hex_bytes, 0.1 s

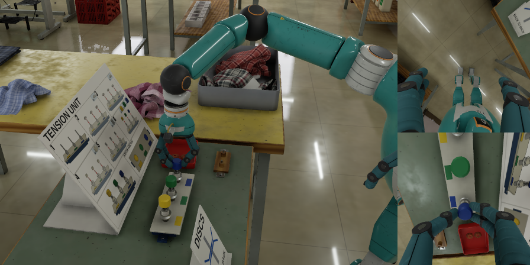R -53 636 896, 0 100 1, -98 0 19, 18, tips 0 -17 145, 12 18 146, -12 18 146. L 349 450 517, 0 100 0, -63 0 77, 126, tips 0 75 145, 12 -74 147, -12 -74 147. Camera 734, 0 52 85, 100 0 0

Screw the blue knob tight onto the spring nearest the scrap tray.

8048097F67EF811A81F9B800800800800800800800800800800800800800800800000800800800800800800800800800
